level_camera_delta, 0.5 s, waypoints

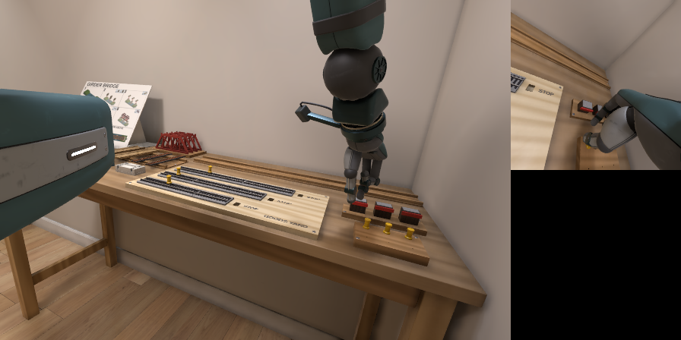R 210 153 422, 0 100 1, 80 0 60, 7, tips 15 31 124, 16 63 125, 6 44 74. Base. Camera 226, 2 27 96, 100 -8 0

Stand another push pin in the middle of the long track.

R523499463499508500499t500499500i500499500m500500500 B500500500
